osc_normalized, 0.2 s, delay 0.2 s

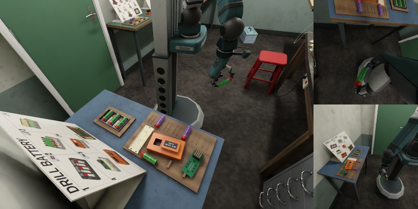R 308 -326 87, 51 32 -80, -72 -35 -60, 40, tips 14 9 124, 15 83 125, 6 45 63. Base. Camera 244 -942 522, -31 62 -72, 92 37 -8

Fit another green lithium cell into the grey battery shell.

[0.000, 0.000, 0.000, 0.000, 0.000, 0.000, 0.48, 0.000, 0.000, 0.000, 0.000, 0.000, 0.000, 0.000, 0.000, 0.000, -0.396, -0.014, 0.118]
